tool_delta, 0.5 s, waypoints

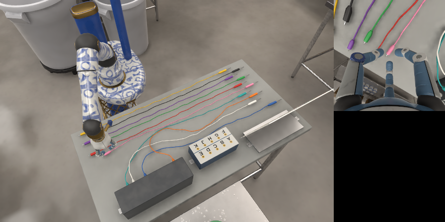R -341 1065 509, -5 99 10, 60 11 -79, 30, tips 0 -23 147, 20 11 146, -20 12 146. Base. Camera 2007, -3 83 56, 100 4 0

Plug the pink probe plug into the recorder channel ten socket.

R502510541500499490496t500504499i497498499m503498499 B500500500
